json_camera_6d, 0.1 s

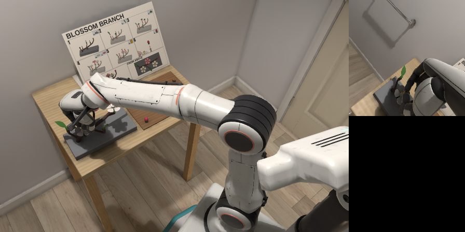R -325 38 1060, -1 60 80, -81 -47 35, 0, tips 24 50 155, 27 77 158, 9 63 92, -15 60 82, -31 59 75. Base. Camera 997, 4 -62 -79
{"arm": {"position": [-0.325, 0.038, 1.060], "rotation": [-0.586, 0.642, -0.495, -0.810, -0.472, 0.347], "gripper": 0.000, "thumb": [0.024, 0.050, 0.155], "index": [0.027, 0.077, 0.158], "middle": [0.009, 0.063, 0.092], "ring": [-0.015, 0.060, 0.082], "little": [-0.031, 0.059, 0.075]}, "base": [0.000, 0.000, 0.000]}

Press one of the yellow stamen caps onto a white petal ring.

{"arm": {"position": [-0.325, 0.036, 1.059], "rotation": [-0.586, 0.642, -0.495, -0.810, -0.474, 0.345], "gripper": 0.000, "thumb": [0.025, 0.055, 0.153], "index": [0.027, 0.072, 0.155], "middle": [0.009, 0.063, 0.092], "ring": [-0.015, 0.060, 0.082], "little": [-0.030, 0.059, 0.074]}, "base": [0.000, 0.000, 0.000]}
